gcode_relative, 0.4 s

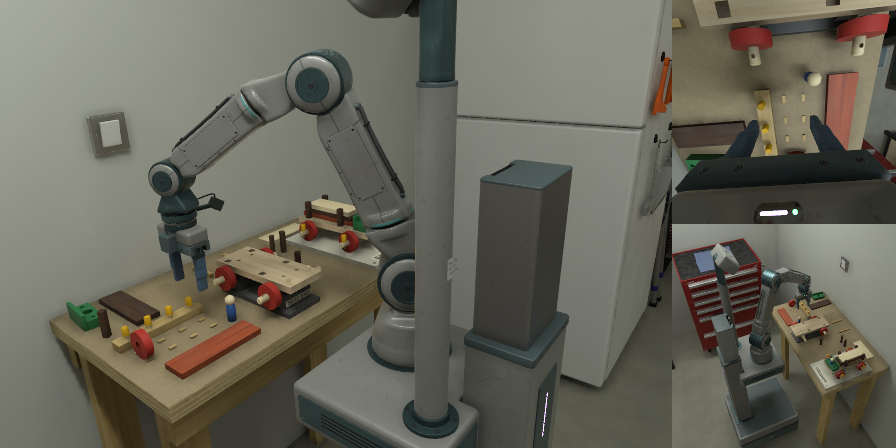R 464 209 105, 0 -1 -100, -100 0 0, 72. Base. Camera -415 744 575, 62 -71 -35, -76 -64 -5

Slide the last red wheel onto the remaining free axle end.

G91 G1 X-13.7 Y92.5 Z-12.1 A0.3 B-0.1 C-0.5 S71.8
